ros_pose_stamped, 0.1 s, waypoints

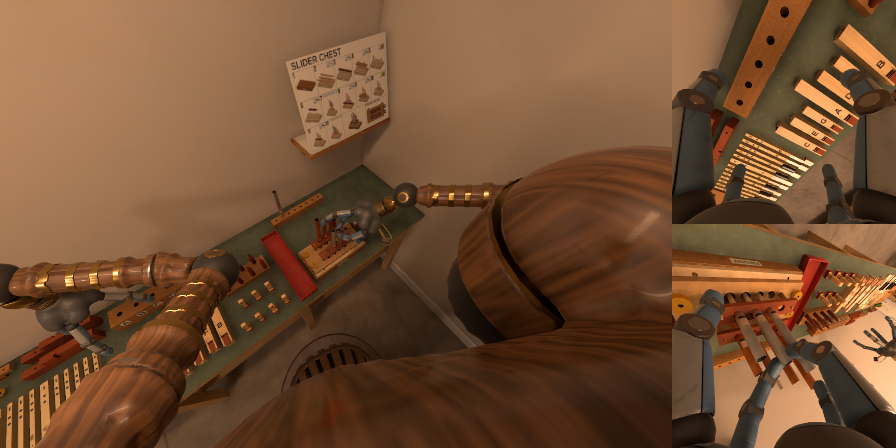R 509 -245 977, 27 67 -69, 26 64 72, 180, tips 0 -115 178, 16 1 179, 0 85 179, -16 2 179. L 536 541 980, 0 0 -100, 0 -100 0, 195, tips 0 110 179, 110 0 179, 0 -110 179, -110 0 179. Base. Head -25 56. Camera 100 -32 1717, 50 -24 -83, -42 -91 0
right_pose: {position: {x: 0.5091, y: -0.2445, z: 0.9773}, orientation: {x: 0.175, y: 0.902, z: 0.387, w: 0.075}}
right_gripper: {position: 0.1801}
right_thumb: {thumb_x: 0.0000, thumb_y: -0.1150, thumb_z: 0.1778}
right_index: {index_x: 0.0157, index_y: 0.0011, index_z: 0.1790}
right_middle: {middle_x: 0.0000, middle_y: 0.0847, middle_z: 0.1793}
right_ring: {ring_x: -0.0158, ring_y: 0.0017, ring_z: 0.1793}
left_pose: {position: {x: 0.5363, y: 0.5407, z: 0.9803}, orientation: {x: -1.000, y: 0.000, z: 0.001, w: 0.000}}
left_gripper: {position: 0.1954}
left_thumb: {thumb_x: 0.0000, thumb_y: 0.1097, thumb_z: 0.1788}
left_index: {index_x: 0.1098, index_y: 0.0000, index_z: 0.1788}
left_middle: {middle_x: 0.0000, middle_y: -0.1098, middle_z: 0.1788}
left_ring: {ring_x: -0.1098, ring_y: 0.0000, ring_z: 0.1788}
base: {forward: 0.0000, left: 0.0000, turn_left: 0.000}
head: {pan: -0.438, tilt: 0.980}

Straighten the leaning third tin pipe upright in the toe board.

right_pose: {position: {x: 0.5097, y: -0.2444, z: 0.9754}, orientation: {x: 0.175, y: 0.902, z: 0.387, w: 0.074}}
right_gripper: {position: 0.1806}
right_thumb: {thumb_x: 0.0000, thumb_y: -0.1155, thumb_z: 0.1783}
right_index: {index_x: 0.0268, index_y: 0.0001, index_z: 0.1792}
right_middle: {middle_x: 0.0000, middle_y: 0.0851, middle_z: 0.1792}
right_ring: {ring_x: -0.0269, ring_y: 0.0007, ring_z: 0.1794}
left_pose: {position: {x: 0.5361, y: 0.5412, z: 0.9802}, orientation: {x: -1.000, y: 0.000, z: 0.001, w: 0.000}}
head: {pan: -0.435, tilt: 0.980}
